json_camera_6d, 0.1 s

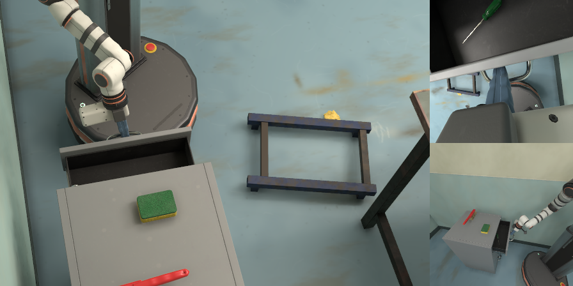R -254 -22 1981, 13 77 63, -96 25 -11, 0. Camera 1834, 10 -48 -87
{"arm": {"position": [-0.254, -0.022, 1.981], "rotation": [0.238, 0.590, -0.772, -0.962, 0.250, -0.106], "gripper": 0.000}}

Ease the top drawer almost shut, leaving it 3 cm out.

{"arm": {"position": [-0.246, 0.006, 1.965], "rotation": [0.235, 0.563, -0.792, -0.964, 0.240, -0.115], "gripper": 0.000}}
